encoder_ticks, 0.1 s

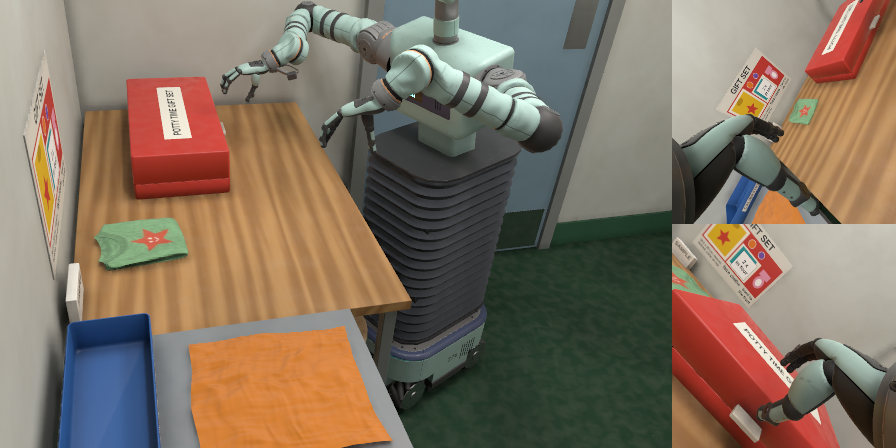R joints -2 90 9 140 51 -85 105, 457 -389 967, 39 -17 -91, 86 -29 42, 59, tips 12 4 104, 18 75 105, 3 75 106. L joints 88 73 -47 92 121 -84 20, 586 224 1102, 11 0 -99, -70 71 -8, 81, tips 12 11 103, 18 -89 104, 4 -89 106. Torso joints 191. Base. Camera 1388 1075 1671, -57 -62 -55, -76 64 7
2026,3074,2156,3643,2627,1083,3242,59,12,4,104,18,75,105,3,75,106,3048,2876,1516,3097,3421,1095,2271,81,12,11,103,18,-89,104,4,-89,106,191,0,0,2048

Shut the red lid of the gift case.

2166,3165,2085,3610,2780,1097,3230,64,12,0,104,18,78,105,4,78,106,3050,2877,1517,3097,3423,1094,2271,81,12,10,104,18,-88,105,4,-89,106,190,0,0,2048
